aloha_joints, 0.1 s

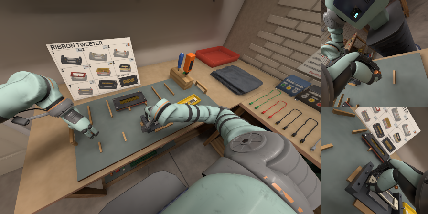R joints 35 50 -39 140 70 -128 113, 397 -178 53, 0 -2 -100, 100 -5 0, 19, tips 13 23 104, 17 54 106, 3 55 105. L joints 81 48 -66 98 152 -100 -47, 404 70 127, 0 0 -100, 79 61 0, 8, tips 13 -29 104, 18 -50 105, 4 -49 105. Torso joints 235. Base. Camera 133 -43 515, 52 -37 -77, -51 -86 7
[1.422, 0.836, -1.144, 1.710, 2.653, -1.746, -0.820, 0.10, 0.013, -0.029, 0.104, 0.018, -0.050, 0.105, 0.004, -0.049, 0.105, 0.615, 0.868, -0.677, 2.447, 1.220, -2.228, 1.981, 0.24, 0.013, 0.023, 0.104, 0.017, 0.054, 0.106, 0.003, 0.055, 0.105, 0.235, 0.000, 0.000, 0.000]

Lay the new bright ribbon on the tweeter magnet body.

[1.422, 0.836, -1.144, 1.710, 2.653, -1.746, -0.820, 0.00, 0.013, -0.036, 0.102, 0.018, -0.048, 0.104, 0.003, -0.044, 0.103, 0.607, 0.866, -0.682, 2.441, 1.198, -2.213, 1.969, 0.05, 0.014, 0.039, 0.100, 0.017, 0.043, 0.102, 0.003, 0.050, 0.103, 0.235, 0.000, 0.000, 0.000]
